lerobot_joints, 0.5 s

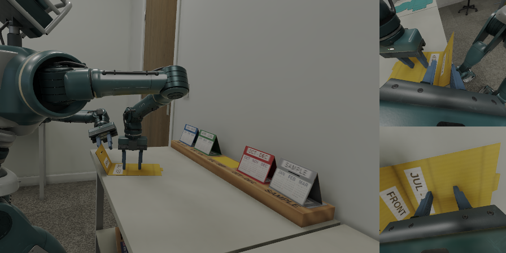R joints 99 41 -121 118 -96 64 28, 377 -157 13, 1 1 -100, 76 -65 0, 50. L joints 56 32 -74 103 -67 60 -91, 325 -51 76, -42 -75 -50, -68 63 -37, 30. Torso joints 348. Base. Camera -307 -921 340, 80 58 -15, 59 -80 7
{"right_j1.pos": 99.3, "right_j2.pos": 40.5, "right_j3.pos": -121.4, "right_j4.pos": 118.3, "right_j5.pos": -96.4, "right_j6.pos": 63.8, "right_j7.pos": 28.0, "right_grip.pos": 45, "left_j1.pos": 55.6, "left_j2.pos": 31.5, "left_j3.pos": -73.9, "left_j4.pos": 103.5, "left_j5.pos": -66.8, "left_j6.pos": 60.2, "left_j7.pos": -90.8, "left_grip.pos": 27, "t1.pos": 347.8, "forward.pos": 0.0, "left.pos": 0.0, "turn_left.pos": 0.0}

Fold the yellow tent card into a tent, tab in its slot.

{"right_j1.pos": 98.8, "right_j2.pos": 40.4, "right_j3.pos": -121.8, "right_j4.pos": 118.3, "right_j5.pos": -97.1, "right_j6.pos": 63.4, "right_j7.pos": 28.4, "right_grip.pos": 46, "left_j1.pos": 56.3, "left_j2.pos": 23.3, "left_j3.pos": -77.2, "left_j4.pos": 88.8, "left_j5.pos": -64.3, "left_j6.pos": 66.8, "left_j7.pos": -89.2, "left_grip.pos": 27, "t1.pos": 347.4, "forward.pos": 0.0, "left.pos": 0.2, "turn_left.pos": 0.0}
